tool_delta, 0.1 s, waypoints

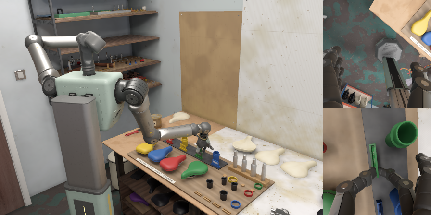R 221 993 1654, -6 95 30, 78 -15 61, 0, tips 0 -8 144, 23 78 145, 0 6 146, -23 87 141. L -516 522 1824, 0 100 0, 96 0 -29, 126, tips 0 76 145, 23 -74 147, 0 -74 147, -23 -74 147. Base. Camera 1059, -2 36 93, 100 5 0

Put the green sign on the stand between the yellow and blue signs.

R504498506500490498500t500524485i500500500m500462472r500502499 L500500500500500500500 B500500500
